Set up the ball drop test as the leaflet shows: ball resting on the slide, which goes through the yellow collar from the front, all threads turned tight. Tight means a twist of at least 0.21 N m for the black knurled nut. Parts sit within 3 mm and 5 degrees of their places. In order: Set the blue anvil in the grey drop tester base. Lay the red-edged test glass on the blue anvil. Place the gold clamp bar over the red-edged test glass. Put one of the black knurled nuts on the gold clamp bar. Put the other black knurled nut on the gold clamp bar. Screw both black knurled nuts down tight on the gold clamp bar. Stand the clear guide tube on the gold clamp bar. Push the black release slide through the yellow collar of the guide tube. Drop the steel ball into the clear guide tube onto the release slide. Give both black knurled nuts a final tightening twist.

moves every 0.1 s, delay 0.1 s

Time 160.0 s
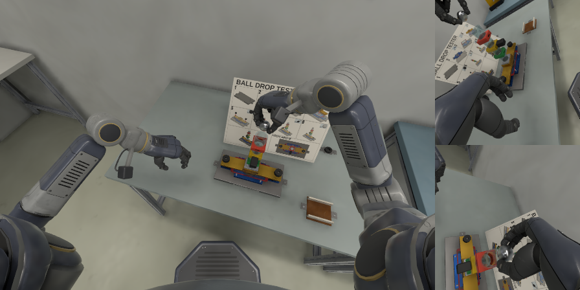C556 R534605337500600500446500584024t515526624i524565626m506566625r490542556l478542551e593608283 L465634320500600500403500474040t515481625i524426626m506425625r490460566l478461559e392607260 E500556

R501503499
hold
hold
hold
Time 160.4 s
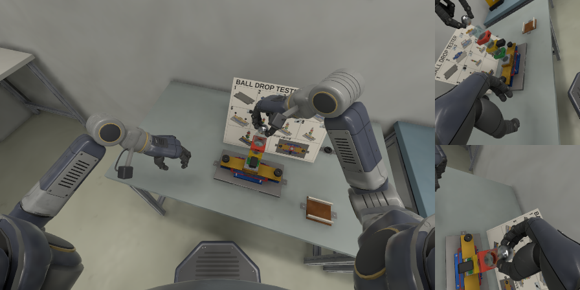C556 R534608337500600500446500584024t515526624i524565626m506566625r490542556l478542551e592610281 L465634320500600500403500474040t515481625i524426626m506425625r490460566l478461559e392607261 E500556

R501505499t501520494r500501500
R501510499
R501510499
R501508499
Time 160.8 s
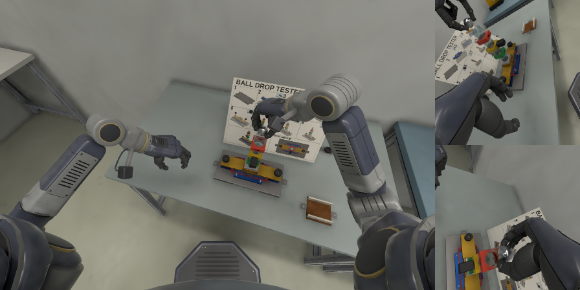C556 R534611337500600500446500584024t515526624i524565626m506566625r490543556l478542551e592611279 L465634320500600500403500474040t515481625i524426626m506425625r490460566l478461559e392607261 E500556

R500507499
R500505499
R500503499
hold
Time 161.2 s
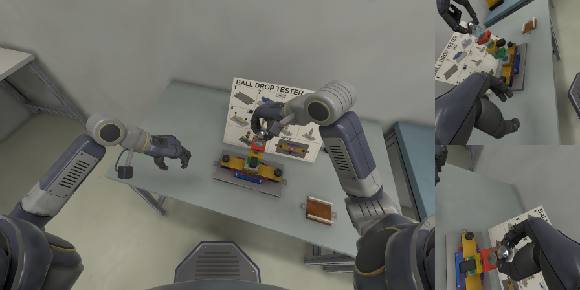C556 R534614338500600500446500584024t515526624i524565626m506566625r490543556l478542551e591614277 L465634320500600500403500474040t515481625i524426626m506425625r490460566l478461559e392607261 E500556

hold
Rt500515496i499492498m500492497
Rt500505499i500497499m500497499
Rt500499500i500501500m500501500
Rt500498500i500503500m500502500
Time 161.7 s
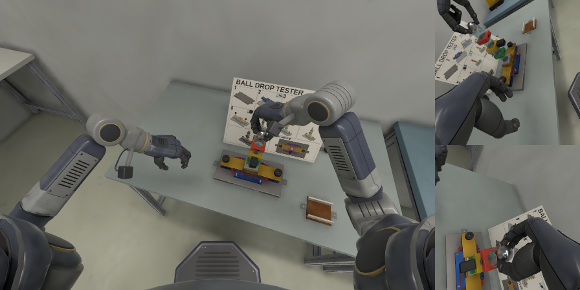C556 R534614338500600500446500584025t515525624i524565626m506566625r490543556l478542551e591614277 L465634320500600500403500474040t515481625i524426626m506425625r490460566l478461559e392607261 E500556

Rt500498500i500504500m500504500
Rt500497500i500504500m500505500
Rt500492500i500510500m500510500r500498503l501498503
Rt500494500r500497504l500499503
